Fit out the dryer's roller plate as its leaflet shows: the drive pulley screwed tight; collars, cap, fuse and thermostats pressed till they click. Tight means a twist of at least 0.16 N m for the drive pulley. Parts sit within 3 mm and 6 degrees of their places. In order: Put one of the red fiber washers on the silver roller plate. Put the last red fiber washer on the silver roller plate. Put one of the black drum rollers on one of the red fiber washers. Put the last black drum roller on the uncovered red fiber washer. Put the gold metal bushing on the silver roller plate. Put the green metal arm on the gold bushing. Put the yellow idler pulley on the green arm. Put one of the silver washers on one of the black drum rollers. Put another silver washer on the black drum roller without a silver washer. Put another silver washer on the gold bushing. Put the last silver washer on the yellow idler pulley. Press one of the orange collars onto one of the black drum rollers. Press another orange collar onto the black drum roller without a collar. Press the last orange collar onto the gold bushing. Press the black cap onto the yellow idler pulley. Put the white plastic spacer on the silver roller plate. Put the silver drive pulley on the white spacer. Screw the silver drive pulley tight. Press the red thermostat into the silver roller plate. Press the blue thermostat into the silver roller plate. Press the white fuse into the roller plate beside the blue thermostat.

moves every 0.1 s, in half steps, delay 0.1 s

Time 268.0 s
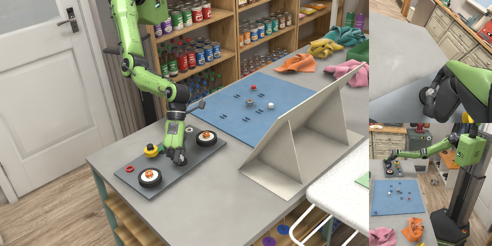C533 R477685474500600500475500403007t518531607i518560608m507546563r490543556e438633558

hold
hold
Rt500502499i501497498
Rt500499500i500499500
Rt500498500i500501500
Rt500497501i500503500
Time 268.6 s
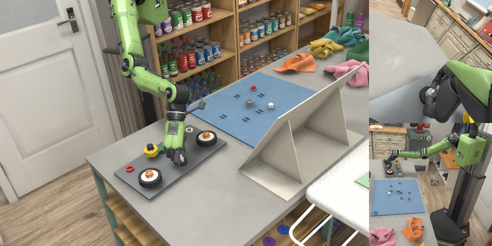C533 R477685474500600500475500403008t518531607i518561609m507546563r490543556e438633558

Rt500496501i500504500
Rt499495500i499507500m500499503r500499502
Rt500498499i499505499m500499506r500499505
Rr500499505
Ri500500499m500500506r500499505
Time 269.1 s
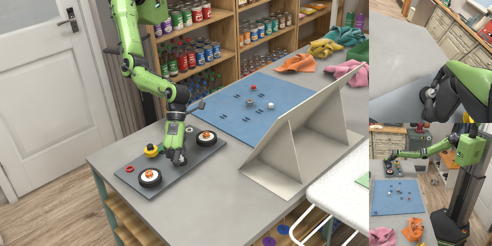C533 R477685474500600500475500403016t517525607i517568608m507544567r490542559e438633558

Rm500500505r500499505
R501490502500502500500m500499505r500499505
R501476502500504500500
R500456500500508500500
R500436500500510500500
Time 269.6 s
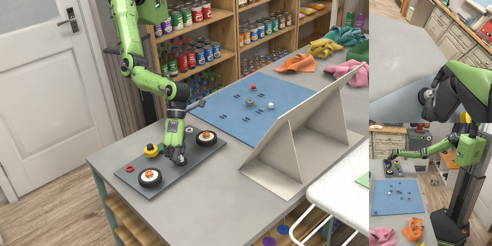C533 R477680474500600500472500404015t518526607i517568607m507543574r490540566e438632557

R500424500500510500500
R500426500500510500500
R500444500
R500472500
hold
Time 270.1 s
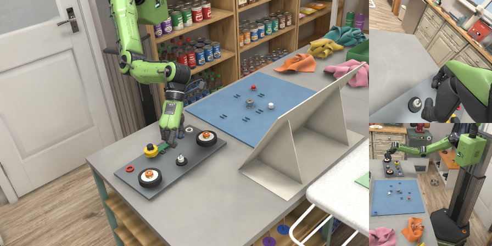C533 R477665474500600500466500406015t518526607i517568607m507543574r490540566e438628554

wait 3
Rt500500501i500501502
Rt500494509i498508511
Rt500481516i497523517
Rt499469516i498530514
Rt500469508i500525506
